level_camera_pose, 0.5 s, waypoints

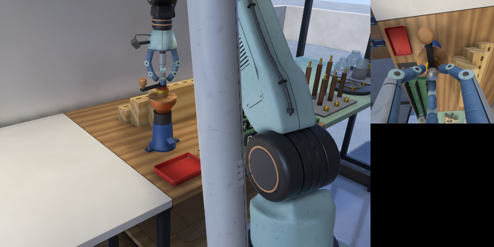R -61 313 1014, 1 100 0, -7 0 100, 31, tips 0 -23 147, 20 12 147, -20 12 147. Base. Camera 552, 1 42 91, 100 -3 0
R485578503501600500493500600031t500500500i500500500m500500500 B500500500

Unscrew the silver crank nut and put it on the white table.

R485578503501600500590499543030t500501500
